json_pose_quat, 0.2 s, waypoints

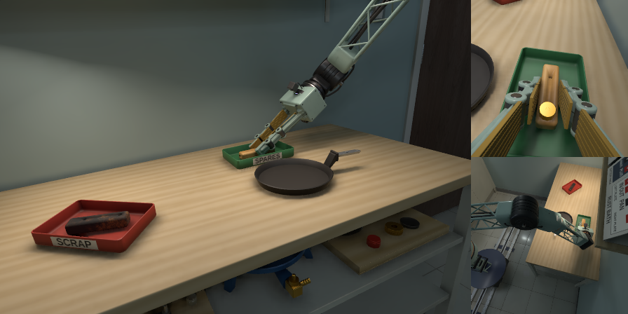R 993 536 834, 1 81 -59, 100 -1 0, 31. Camera 241 927 1115, 87 -35 -34, -40 -91 -8
{"arm": {"position": [0.993, 0.536, 0.834], "rotation": [0.319, -0.632, -0.628, -0.322], "gripper": 0.031}}

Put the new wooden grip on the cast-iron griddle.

{"arm": {"position": [0.989, 0.533, 0.868], "rotation": [0.319, -0.634, -0.627, -0.322], "gripper": 0.020}}
